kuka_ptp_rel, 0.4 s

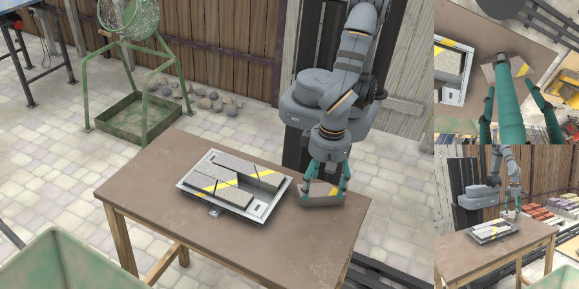R joints -61 59 10 137 -10 38 108, 380 142 55, 0 0 -100, -90 44 0, 96. Torso joints 673. Camera 1208 308 853, -67 -41 -62, -51 86 -2

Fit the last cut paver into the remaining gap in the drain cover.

PTP_REL {A1 -0.03, A2 0.02, A3 1.65, A4 0.36, A5 0.54, A6 -2.16, A7 0.20}
